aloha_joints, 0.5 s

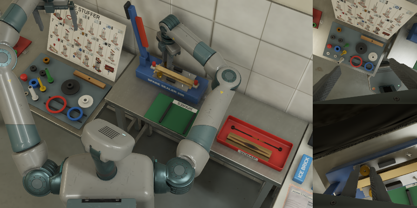R joints 93 32 -83 77 -89 97 -75, 717 -212 903, 2 3 -100, -85 -52 -4, 26. L joints 135 20 -125 56 -47 102 -153, 681 230 1192, 0 0 -100, 0 -100 0, 128. Torso joints 569. Base. Camera -488 -181 2447, 53 1 -85, 0 -100 -2
[2.358, 0.341, -2.182, 0.969, -0.821, 1.775, -2.667, 1.00, 1.628, 0.550, -1.445, 1.349, -1.554, 1.690, -1.314, 0.20, 0.569, 0.000, 0.000, 0.000]

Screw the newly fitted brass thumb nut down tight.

[2.357, 0.341, -2.182, 0.968, -0.821, 1.775, -2.668, 1.00, 1.625, 0.553, -1.440, 1.353, -1.554, 1.687, -0.060, 0.12, 0.569, 0.000, 0.000, 0.000]
